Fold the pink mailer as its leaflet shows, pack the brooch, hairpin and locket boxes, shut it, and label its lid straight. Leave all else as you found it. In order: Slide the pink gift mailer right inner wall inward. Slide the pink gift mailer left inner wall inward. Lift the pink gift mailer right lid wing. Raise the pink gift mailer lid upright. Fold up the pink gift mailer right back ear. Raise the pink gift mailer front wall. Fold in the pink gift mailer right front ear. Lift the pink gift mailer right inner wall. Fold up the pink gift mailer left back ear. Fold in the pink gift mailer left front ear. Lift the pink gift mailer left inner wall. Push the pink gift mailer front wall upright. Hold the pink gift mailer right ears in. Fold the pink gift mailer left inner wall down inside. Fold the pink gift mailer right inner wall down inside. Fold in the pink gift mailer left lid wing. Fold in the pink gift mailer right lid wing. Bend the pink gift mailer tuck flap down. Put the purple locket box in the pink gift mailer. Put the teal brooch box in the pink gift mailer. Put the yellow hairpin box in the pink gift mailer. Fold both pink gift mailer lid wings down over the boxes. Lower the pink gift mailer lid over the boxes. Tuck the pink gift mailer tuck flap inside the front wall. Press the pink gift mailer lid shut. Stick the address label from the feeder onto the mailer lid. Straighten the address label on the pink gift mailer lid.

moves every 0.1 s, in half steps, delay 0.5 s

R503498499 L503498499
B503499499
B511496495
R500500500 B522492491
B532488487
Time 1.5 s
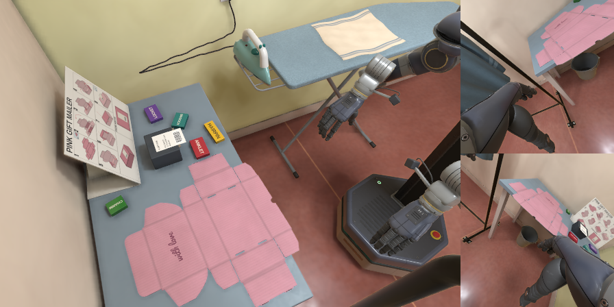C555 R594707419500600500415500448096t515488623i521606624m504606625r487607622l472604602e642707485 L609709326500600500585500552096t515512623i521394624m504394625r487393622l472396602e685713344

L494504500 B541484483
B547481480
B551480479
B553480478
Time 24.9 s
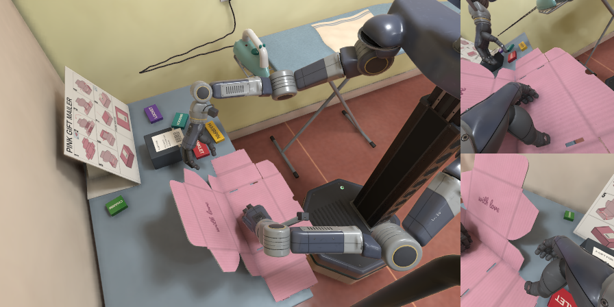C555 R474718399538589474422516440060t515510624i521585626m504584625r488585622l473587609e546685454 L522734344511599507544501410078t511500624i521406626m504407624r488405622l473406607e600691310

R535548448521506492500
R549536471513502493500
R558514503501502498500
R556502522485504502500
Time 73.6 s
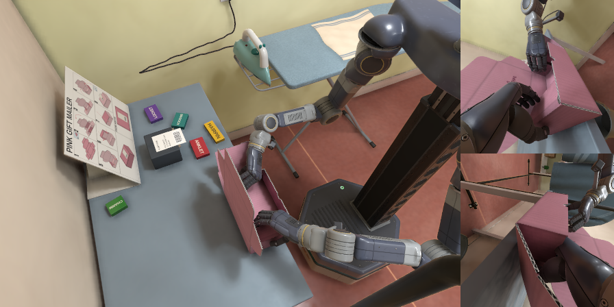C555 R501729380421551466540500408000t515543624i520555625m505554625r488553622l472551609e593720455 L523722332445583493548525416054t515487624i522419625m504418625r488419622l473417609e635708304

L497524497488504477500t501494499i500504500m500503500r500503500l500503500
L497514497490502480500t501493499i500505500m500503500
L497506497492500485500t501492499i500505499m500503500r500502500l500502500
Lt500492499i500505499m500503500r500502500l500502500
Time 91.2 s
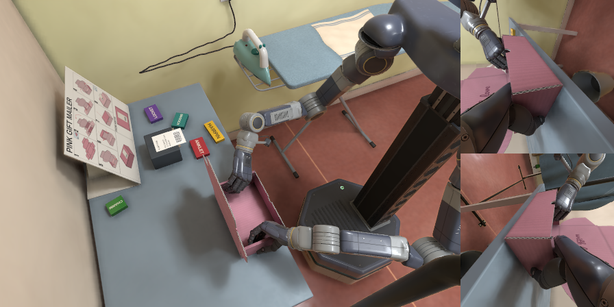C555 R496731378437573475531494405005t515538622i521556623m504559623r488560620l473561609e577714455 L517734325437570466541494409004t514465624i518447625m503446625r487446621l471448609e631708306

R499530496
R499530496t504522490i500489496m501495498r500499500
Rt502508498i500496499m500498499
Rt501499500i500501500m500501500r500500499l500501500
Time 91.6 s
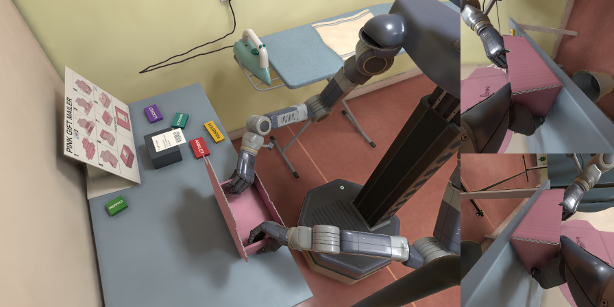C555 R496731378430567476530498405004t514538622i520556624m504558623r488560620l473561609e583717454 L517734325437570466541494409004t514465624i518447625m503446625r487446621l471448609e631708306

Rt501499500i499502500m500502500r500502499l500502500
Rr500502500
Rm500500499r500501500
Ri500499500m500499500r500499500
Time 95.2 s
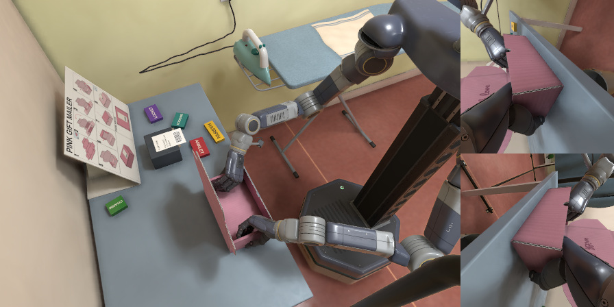C555 R486733382431570482530505405008t515533624i521555625m504556625r487555623l472554609e574712456 L507733331438570464544494411004t514465624i519447625m503446625r487445622l471448609e622705307

Rt502531485i496485493 L503486503510498488500t500511500i501487500m500487500r501491500l500484500
L508472502519496479500t501518500i502483500m500486500r501488500l501480500
L510464503523496474500t501512500i502486500m500487500r501490500
L508464502525498474500t500504501i502493501r500491500l501491499
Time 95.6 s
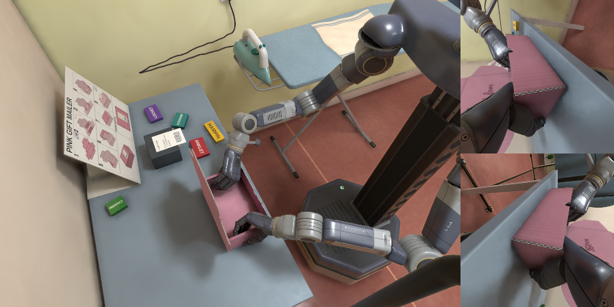C555 R485733383430569481530505405004t517535623i524554624m505555624r488555622l473554609e573712456 L506731331437569464545494411010t515469624i518445625m503444625r487443622l471445609e621705307

L508464500525498474500
L510464501525498474500t500498500m501499500
L510464501525498474500
L508466502525498474500t500499500e472466489
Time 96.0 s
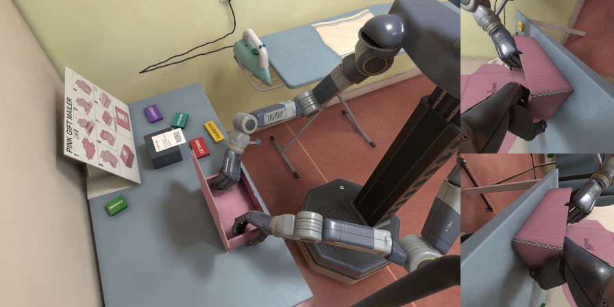C555 R485733383430570483529506404004t516535623i522554624m505555624r487554622l473554609e573712456 L507728332443576469546497411034t515479624i519431625m503431625r488432622l471430610e618702305

Rr501493497 L508466502524498476500e473466492
L509466497524494476500t500504500i500496499m500496500r500495500l500496500
L514472483520484483500t500505500i500495500m500495501
L518478468514472490500m500496500
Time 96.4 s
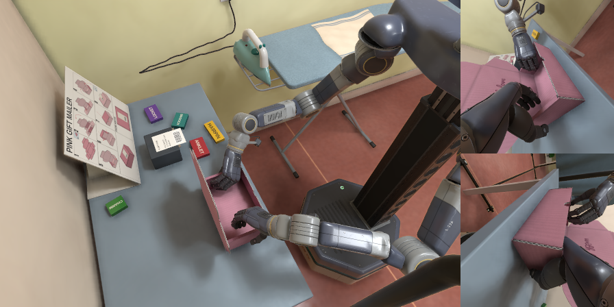C555 R485733383430570483529506404004t515535623i521554624m504555624r487554622l473554609e573712456 L510720333460590484547505412045t515484625i521424626m504424625r488424622l472421609e612695303

L523480459513466493500l500499500
Rr502492496 L521480459513466493500r500499500
L521480460511466493500
L520480462511466493500
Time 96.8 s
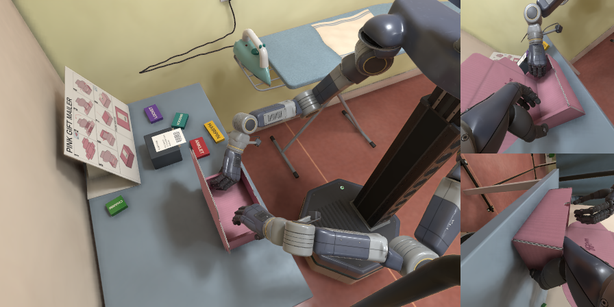C555 R485733383430570483529506404004t515535623i521554624m504555624r487554622l473553609e573712456 L512713334478598501551513415045t515483624i521423625m504423625r488422622l472420609e606689301

L518478462511466493500
Rr500493497 L516480463511466491500e521500486
L508484469511466491500e512496487
L498490472510466488500
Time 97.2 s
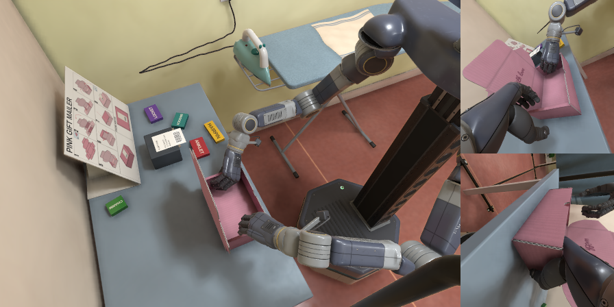C555 R485733383430570484529506404004t515535623i521554624m504555624r487554622l473553609e573712456 L517708326483598508571517431054t515488624i521419626m504419625r488419622l472417609e612691298

L490494478511468487500
Rt503530486r502492496l501499500 L483498482511468487500
L480500483511468487500
L478500483511468487500
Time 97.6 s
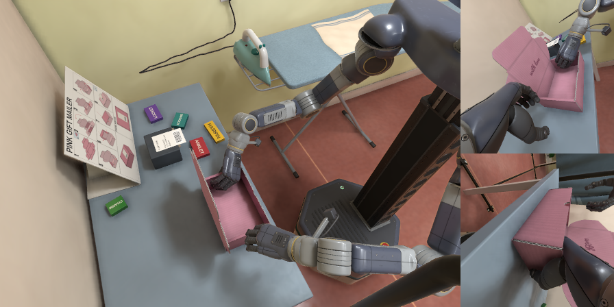C555 R485733383430570484529506404004t515535623i521554624m504555624r488554622l473553609e573712456 L521703317486598512587518454054t515488624i521419626m504419625r488418622l472416609e618692295

L476500484511468487500
L469502484511466487500
L446506485509466486500
L425510491510470488500
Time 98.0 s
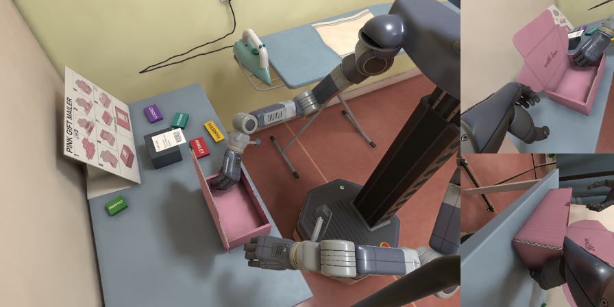C555 R485733383430570484529506404004t515535623i521554624m504555624r488554622l473554609e573712456 L519702311493598519598511483054t515488624i521419626m504419625r488418622l472416609e616690294

Ri499486494r501493496l501498499 L437514526514478496500e457478522
L465516558517486505500
L510514555514492515500
L548512540510494522500
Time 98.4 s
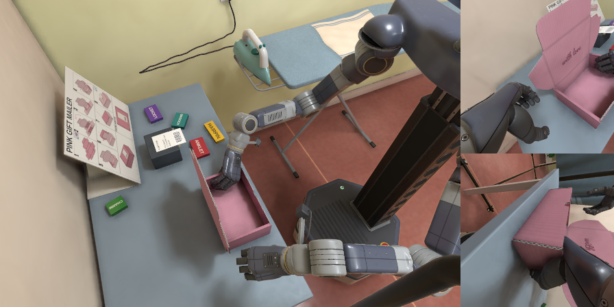C555 R485733383430570484529506404004t515535623i521554624m504555624r488554622l473554609e573712456 L514702308497597525600502505054t515488624i521419626m504419625r488418622l472416609e612687295

L556510541507490525500
L545510552507482525500
L526508563510478522500i501503499
L513508567511476518500i502504499
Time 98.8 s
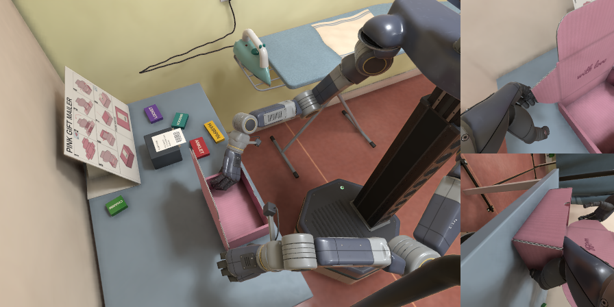C555 R485733383430570484529506404004t515535623i521554624m504555624r488554621l473553609e573712456 L502705313496594535597496522054t515488624i521419626m504419625r488418622l472416609e603683299

Rr500494497 L499508563509476518500i502504500
L487508555509474518500
L477508554509474519500i502505500
L473508546506480521500
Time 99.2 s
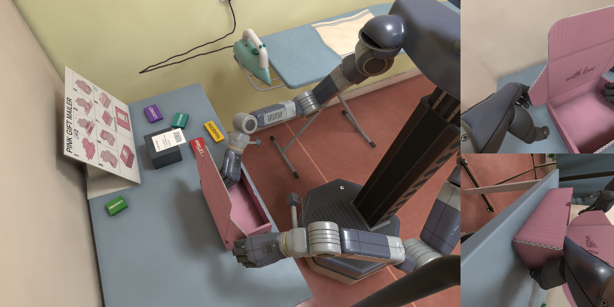C555 R485733383430570483529506405004t515535623i522554624m504555624r488554621l473553609e573712456 L511707322475589539594512533055t515488624i520416626m504419625r488418622l472416609e618701303

L498504512498496508500i501503500
L529498474490510493500e517496478
L543492457485516487500e520490464
L546488460485518487500i500499500e517490466
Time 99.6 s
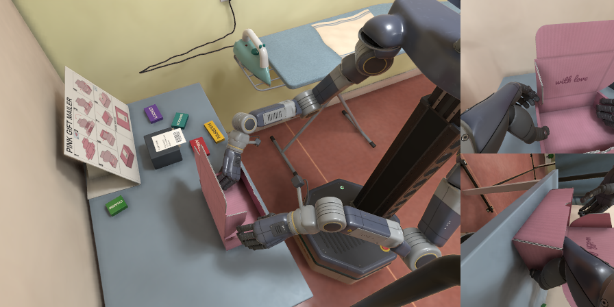C555 R485733384431570483529505405004t515535623i521554625m504555624r487554621l473553609e573712456 L510708335454580538582522552055t515488624i521417625m504419625r488418622l472416609e623711315

L549482469485518487500
L546480473485516487500i499498500
L528488484492510491500
L509496497
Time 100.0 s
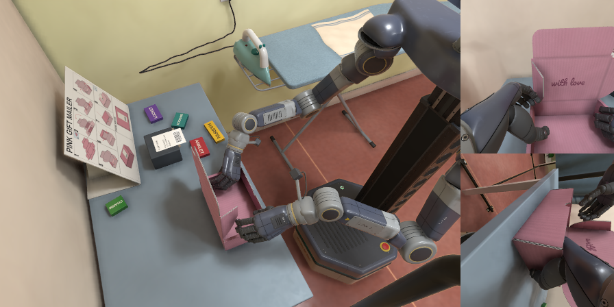C555 R485733384431570483529506404004t515535623i521554625m504555624r487554621l473553609e573712456 L510708337448578535578527556053t515488624i522421625m504419625r488418622l472416609e626713318

Li500499500
hold
R500512500 L498498499500502500500t500504500i500495500m500496500r500496500l500496500
R500504500497504503500 L495490496505512506500t500508500i500492500m500492500r500492500l501495500
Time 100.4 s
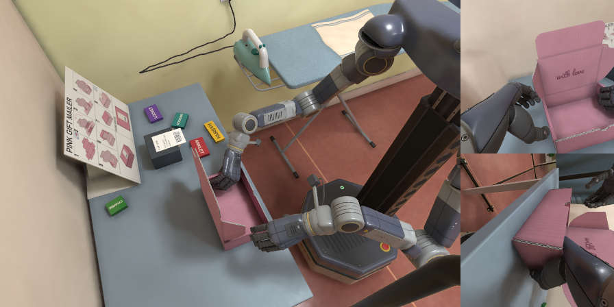C555 R485733384430570484528506404004t515535623i521554624m504554624r487554621l473553609e573712456 L521705329460586531587525543053t515488624i522420625m504419625r488418622l472416609e629711312

R500498500497506503500 L491482495510524514500i500493500
R500496500 L491478495512528516500
R503496499 L493478496511526518500
L494480500508526515500
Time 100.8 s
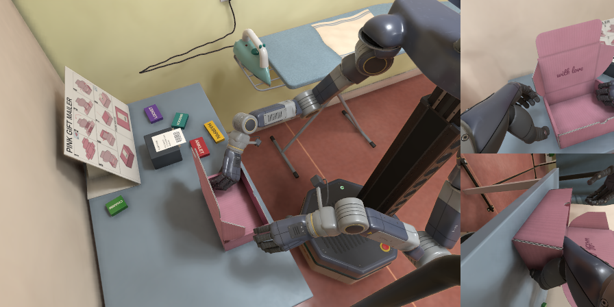C555 R485733383430570484528506404004t515535623i521554624m504554624r487554621l473553609e573712456 L523704329462587532588524541054t515488624i521419625m504419625r488418622l472416609e629711311

L491484508501526511500
L489490515490524505500
L489496522479522500500e472468470
L490500526472520495500
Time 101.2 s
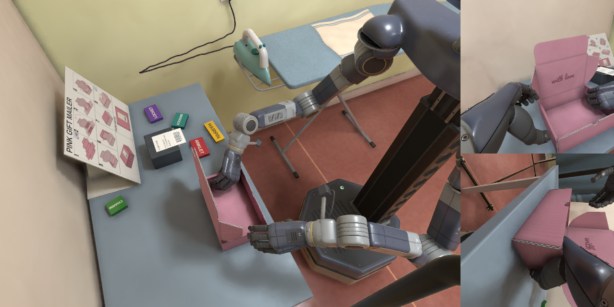C555 R485733383430570485526506404004t515535623i521554625m504555624r487554621l473553609e573712456 L520700328460579546591532525069t515495624i521411625m504411625r488410622l473411609e631710308

L490502526472520495500
Rt501527488i498487494m500493497 L488504530472522495500
Rt500520492i499490496m500495498r501495498 L490506531472520495500
Rt500524490i499489495 L491506529474520496500
